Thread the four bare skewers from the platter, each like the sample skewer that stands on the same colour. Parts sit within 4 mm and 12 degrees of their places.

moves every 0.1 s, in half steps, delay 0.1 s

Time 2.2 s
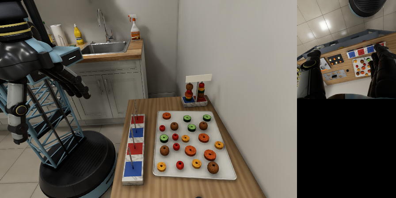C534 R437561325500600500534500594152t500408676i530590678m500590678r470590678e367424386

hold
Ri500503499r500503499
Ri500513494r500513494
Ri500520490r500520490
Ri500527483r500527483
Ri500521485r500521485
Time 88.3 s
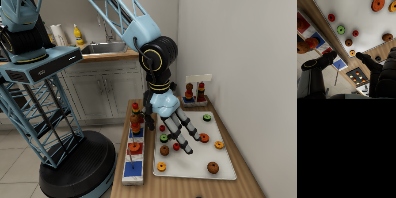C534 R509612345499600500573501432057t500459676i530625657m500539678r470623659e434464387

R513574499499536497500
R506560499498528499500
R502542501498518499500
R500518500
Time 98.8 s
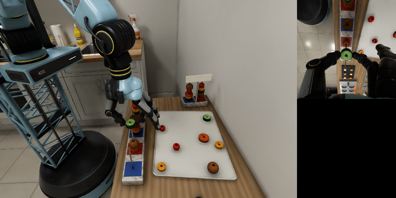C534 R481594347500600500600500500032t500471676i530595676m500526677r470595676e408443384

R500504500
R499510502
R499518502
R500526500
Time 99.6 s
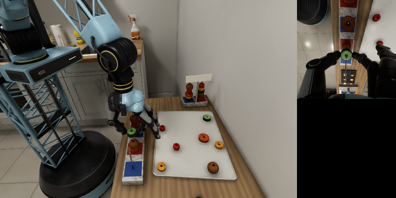C534 R481609347499600500600501500032t500471676i530595676m500526677r470594676e415451379

R500536500
R499512502
hold
hold
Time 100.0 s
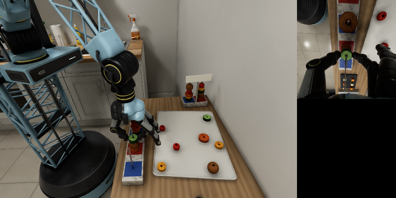C534 R480614347500600500600500500032t500471676i530595676m500526677r470594676e417453377

R500504500t500506498m500492498
R500508500t500502500m500497500
Rt500499500m500501500
hold
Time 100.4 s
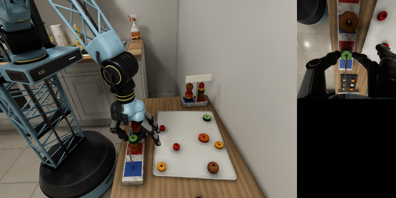C534 R481615347500600500600500500033t500471676i530595676m500527678r470594676e417454377

R500498500t500499500
R500496500t500499500m500501500
R500484500t500497500i500502499m500503500r500502499
R500466500t500492500i500511494m500507500r500511495
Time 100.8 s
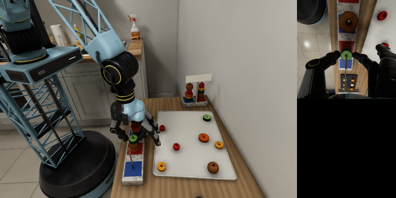C534 R481613347500600500600500500037t500469676i530595676m500529678r470595676e417453378

R504436498i500518490m500507500r500516491
R513418492i500519488r500520488
R538426472i500517488m500503500r500518488
R563452456i500512491r500513491
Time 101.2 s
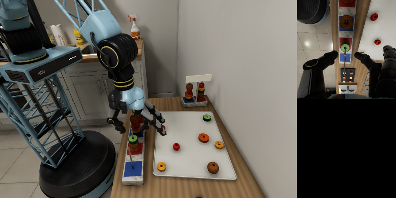C534 R484599345500600500600500500050t500462676i530616664m500536678r470616663e412447381

R580496445i500508494r500507494
R579534447i500504496r500503497
R567566453i500502498r500502498
R554584462
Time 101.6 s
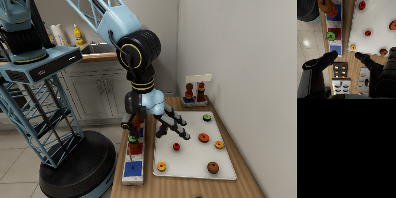C534 R499603334499600501600501500051t500462676i530624658m500536678r470623658e421460374

R539594473
R529594481
R517574489
R509548494
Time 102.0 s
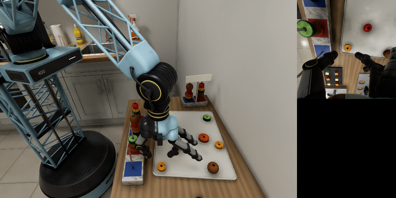C534 R506622329499600501600501500052t500462676i530625657m500536678r470624657e430475369

R504522498
hold
hold
hold
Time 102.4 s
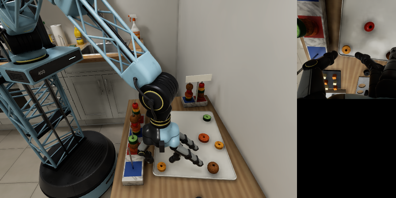C534 R506624329500600500600500500052t500462676i530625657m500536678r470624657e431477368

R498518499t500502500m500499500
R498536499t500505500m500495500
R500536500t500503499i500499501m500496499r500499501
R503524499t500501500i500500501m500499500r500501500
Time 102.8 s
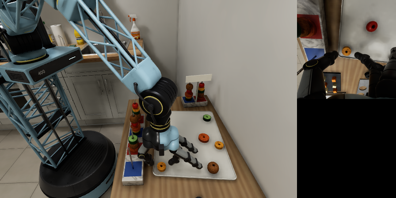C534 R506630329500600500600500500045t500465676i530625657m500533677r470624657e432481367

R514510500t500502500m500498500
R526502501t500502500i500499501m500497500r500499501
R532500502t500501500i500499500m500500501r500499501
R528502502t500501500m500498500
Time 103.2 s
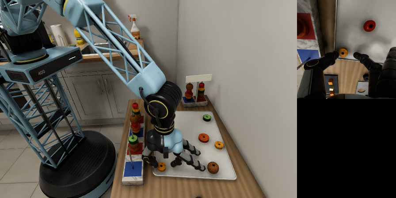C534 R512631329500600500600500500043t500466676i530622660m500532678r470623658e435484368

R516508501i500503497m500500501
R503512499i500503497r500501499
R496510499i500503497m500501500
Ri500503497
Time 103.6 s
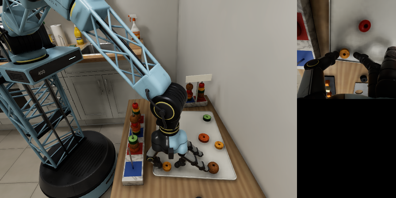C534 R513633329500600500600500500042t500466676i530620662m500531679r470624658e436487368

R500500500i500503497
Ri500503497r500502498
Rt500501500i500506495m500498500
R494504501t500505500m500494500
R490506501t500508500m500491500r500502498
Rt500510500i500503497m500489500
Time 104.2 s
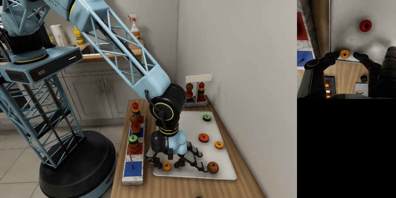C534 R512633329500600500600500500034t500470676i530624658m500528678r470623659e436486368

Rt500501500i500501499m500497499r500502498
Rt500503499i500498501m500494498r500499500
R499502502t500506498i500495504m500489496r500495504
R499482502i500492506r500493506
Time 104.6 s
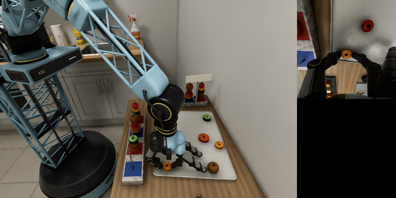C534 R511633329500600500600500500028t500473675i530620661m500524678r470619662e436486368

R496456502t500507498i500493505m500489497r500494505
R488422507i500496503r500495503
R477400513i500499500r500496503
R464394522i500501499r500498501
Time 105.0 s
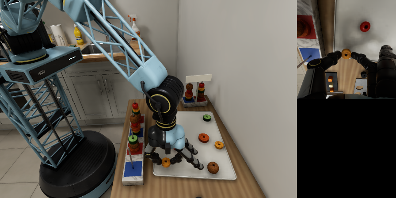C534 R510622330500600500600500500027t500473675i530607671m500523677r470609670e431474371

R452398528
R439408534
R430420540i500504497r500496502e435412526
R419438547r500494503e433420528
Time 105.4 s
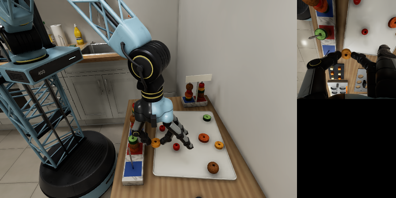C534 R497599337501600499600499500027t500473675i530603673m500523677r470607670e418455377

R414458551
R426480542r500494503
R448494531m500490497r500494503
R476502515
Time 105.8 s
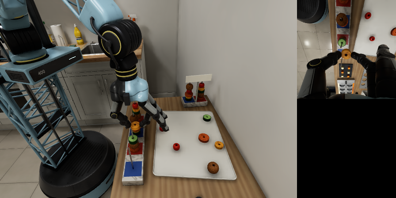C534 R483593346501600499600499500027t500473675i530602674m500523677r470601674e408443383

Rr500496502
R499500502
hold
hold
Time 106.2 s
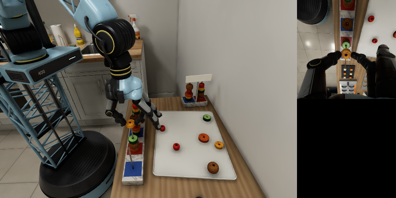C534 R481594347500600500600500500027t500473675i530602674m500523677r470596676e408443383

R500504500
R500510500
R500518500
R500526500
